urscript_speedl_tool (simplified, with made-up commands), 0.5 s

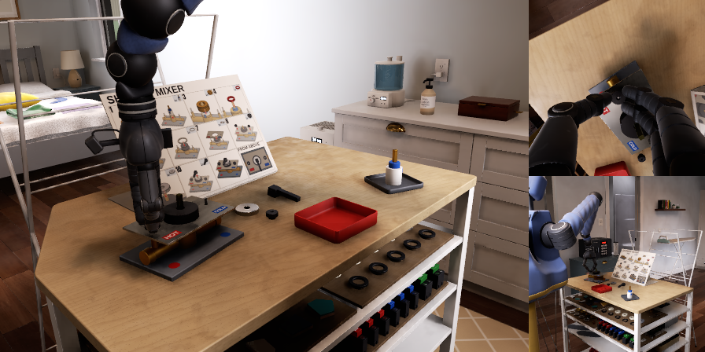R -210 323 726, -1 100 2, -32 -3 95, 15, tips 0 -19 176, 15 18 178, -15 18 178. Camera 420, -1 33 94, 100 4 0

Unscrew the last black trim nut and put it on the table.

speedl(in_tool([0.002, 0.002, -0.011, 0.00, -0.04, 1.54]), a=5)
rq_move(215)
set_thumb([0.000, -0.008, 0.000])
set_index([0.000, 0.006, 0.000])
set_middle([0.000, 0.008, 0.000])
